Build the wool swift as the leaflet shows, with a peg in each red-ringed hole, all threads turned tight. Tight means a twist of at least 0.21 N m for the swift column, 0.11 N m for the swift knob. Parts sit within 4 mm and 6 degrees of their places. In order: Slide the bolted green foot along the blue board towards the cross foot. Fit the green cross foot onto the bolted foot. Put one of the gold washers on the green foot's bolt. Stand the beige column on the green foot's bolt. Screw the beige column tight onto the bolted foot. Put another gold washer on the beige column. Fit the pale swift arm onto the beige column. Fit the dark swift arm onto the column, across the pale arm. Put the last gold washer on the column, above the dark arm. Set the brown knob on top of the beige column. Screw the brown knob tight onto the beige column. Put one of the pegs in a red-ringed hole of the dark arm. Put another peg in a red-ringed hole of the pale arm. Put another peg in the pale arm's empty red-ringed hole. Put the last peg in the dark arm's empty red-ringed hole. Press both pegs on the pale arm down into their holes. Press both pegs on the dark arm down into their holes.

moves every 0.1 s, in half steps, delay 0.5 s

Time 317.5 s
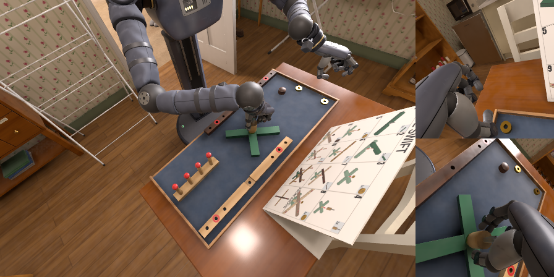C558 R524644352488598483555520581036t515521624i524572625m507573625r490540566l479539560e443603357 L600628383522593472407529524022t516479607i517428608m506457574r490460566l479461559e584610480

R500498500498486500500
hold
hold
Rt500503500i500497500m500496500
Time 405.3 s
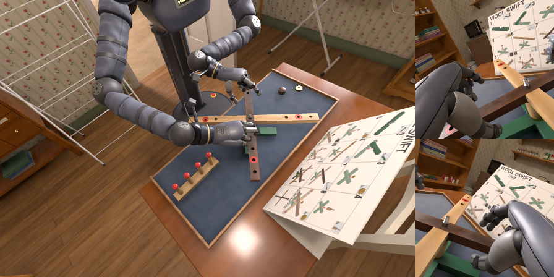C558 R515633335551582525586451488050t515514624i524579625m506580625r490540566l479539559e404598365 L521630374542584464414549513049t515495623i515406626m506457575r490460566l478461560e532612454

R444478493466522525500 L595498546506534514500t500499499e598500596
R428480487470524523500 L593502546504532504500t500496499i500505499m500500498r500500498l501500499e588492602
R416488481476524518500 L589510546504528496500t500499500i500501500m500500499r500500499l501500500e578484603
R414494480482522514500 L587516544504526488500t500496500i500504499m500500498r500500498l500500499e570476599
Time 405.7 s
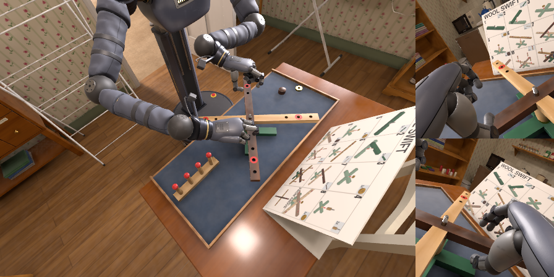C558 R514631335546587516589456488050t515514624i524579625m506580625r490540566l479539559e402594364 L526624377528590467411537526028t516483607i516423608m506457575r490460566l478461560e537612458

R420500479486522510500 L587522542508524484500t500501500i500499500m500500501r500500501l500500501
R430504483488520508500 L587526540514524482500
R448508489488518508500 L585532539524522480500
R468508493488514508500 L581542537532522479500
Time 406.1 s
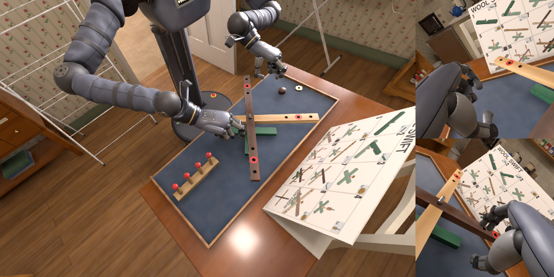C558 R500627331531594488593467482050t515514624i524579625m506580625r490540566l479539559e389579362 L546624387513594467418528549023t516480606i517427607m506456574r490460565l479461559e557613478

R486506496492508504500 L575552533538520483500e528460526
L567562529544518485500
L552568519544516489500
R500500498 L534570511540514495500
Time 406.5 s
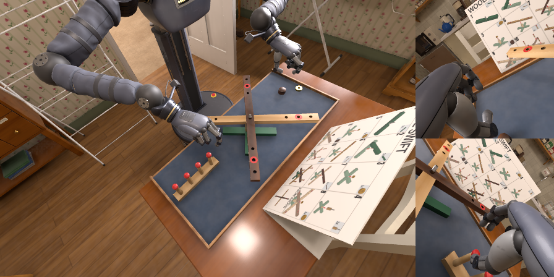C558 R483627327521594474591472471050t515514624i524579625m506580625r490540566l479539559e377573367 L565629396519594472432533566024t516480606i517426607m506457574r490460566l479461560e570607498

L518562506532508497500
L510546502522504498500
L504524502510502500500
L500506502
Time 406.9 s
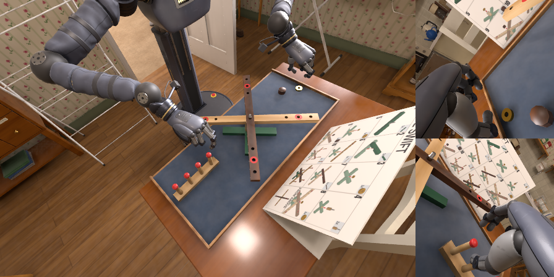C558 R480628326517594469590473467050t515514624i524579625m506580625r490540566l479539559e374572369 L580642404528596498447517583024t516480606i517426607m506457574r490460566l479461560e577599504

hold
hold
L500520500
L500538500500502500500
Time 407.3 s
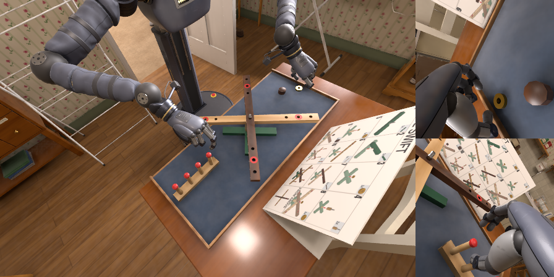C558 R480628326517594469590473467050t515514624i524579625m506580625r490540566l479539559e374572369 L584654406530594516452500588024t516480606i517426607m506457574r490460566l479461560e576599499

L498540500
L500530502e496506498
L500518502
hold
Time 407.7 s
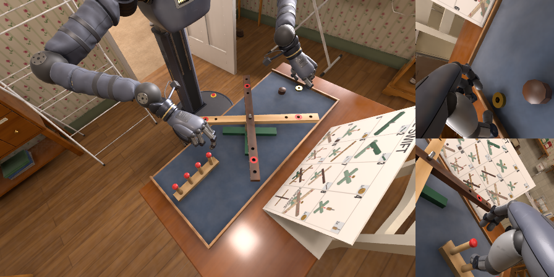C558 R480628326517594469590473467050t515514624i524579625m506580625r490540566l479539559e374572369 L584654406530594516452500588024t516480606i517426607m506457574r490460566l479461560e576599499

hold
Lt501497501i500504501
Lt501496501
Lt501497500i501505500
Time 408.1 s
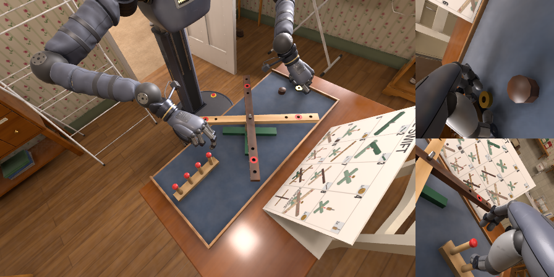C558 R480628326517594469590473467050t515514624i524579625m506580625r490540566l479539559e374572369 L584662406530594516453500588024t516480606i517426607m506457574r490460566l479461560e574602499

Lt500497499i500505500
Li500505500
Lt500498500i500505500
Lt501497500i501505500
Lt501497500i501505500
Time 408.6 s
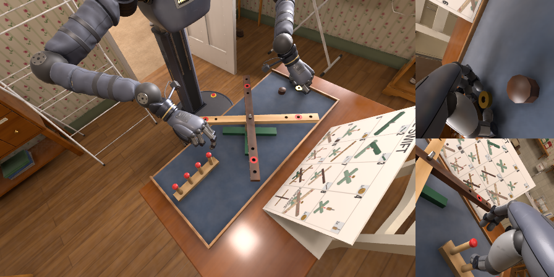C558 R480628326517594469590473467050t515514624i524579625m506580625r490540566l479539559e374572369 L584662406530594516453500588020t517477607i517429608m506457574r490460566l479461560e574602499

Lt500501500i500501500
Lt499498499i500502499m500500498r500500498l500500498
Li501503498m500500497r500500497l501500497
Lt500495499i500504499m500500497r500500497
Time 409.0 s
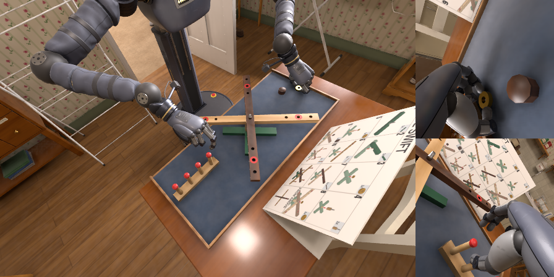C558 R480628326517594469590473467050t515514624i524579625m506580625r490540566l479539559e374572369 L584662406530594516453500588014t517474606i517434607m506457574r490460566l479461560e574602499

Li501505499m500500497r500500497l501499497
Lm500500497r500500497
Lm500500497r500500497l500500498
L500500500m500500497r500500497l500500498
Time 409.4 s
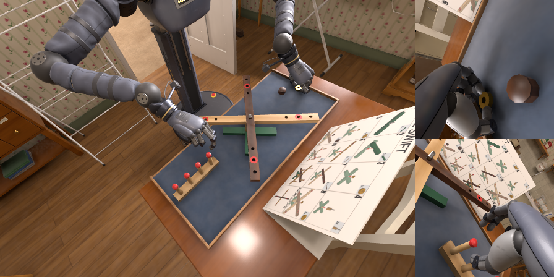C558 R480628326517594469590473467050t515514624i524579625m506580625r490540566l479539559e374572369 L584662406530594516453500588013t517474606i518435607m506457573r490460565l479461559e574602499

L500492500
L500480500m500500497r500499497l500499498
L498460498494506502500
L492444496488514504500t500499499i500504498m500499498l500499499
